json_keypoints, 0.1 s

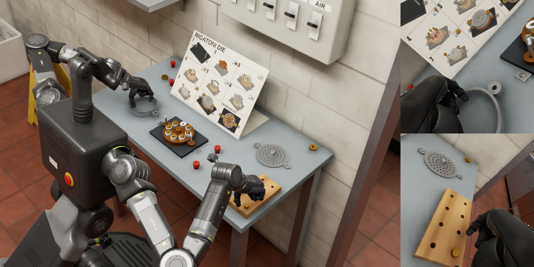R 353 -442 68, 0 0 -100, 98 -18 0, 37, tips 15 11 124, 15 82 125, 6 44 74, -10 40 66, -21 39 60. L 431 233 47, 3 -1 -100, -97 25 -3, 40, tips 15 -9 125, 16 -84 126, 7 -44 74, -10 -40 66, -21 -39 59. Base. Camera -430 -1054 1245, 51 54 -67, 73 -68 0
{"right": {"points": [352.5, -442.2, 188.3, 324.8, -436.9, 68.2, 380.8, -446.9, 68.3], "thumb": [15.2, 11.2, 124.1], "index": [15.2, 82.2, 125.3], "middle": [6.1, 43.9, 74.4], "ring": [-9.6, 40.2, 65.8], "little": [-21.1, 39.4, 59.6]}, "left": {"points": [428.1, 233.9, 166.9, 402.7, 240.4, 46.0, 460.3, 225.3, 47.8], "thumb": [15.3, -9.3, 124.6], "index": [15.6, -83.9, 125.6], "middle": [6.5, -43.8, 74.0], "ring": [-9.6, -40.2, 65.8], "little": [-21.0, -39.0, 59.3]}, "base": [0.0, 0.0, 0.000]}

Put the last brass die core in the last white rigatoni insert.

{"right": {"points": [353.1, -441.9, 182.5, 328.1, -437.1, 62.4, 378.7, -446.1, 62.5], "thumb": [15.2, 17.2, 124.1], "index": [15.2, 76.2, 125.3], "middle": [5.8, 43.7, 73.6], "ring": [-9.7, 40.2, 65.5], "little": [-21.7, 39.5, 59.1]}, "left": {"points": [428.1, 234.0, 166.9, 402.4, 240.4, 46.1, 460.4, 225.2, 47.9], "thumb": [15.3, -8.6, 124.5], "index": [15.6, -84.1, 125.6], "middle": [6.7, -43.7, 73.6], "ring": [-9.7, -40.2, 65.9], "little": [-20.9, -39.7, 58.5]}, "base": [-0.1, 0.0, 0.000]}
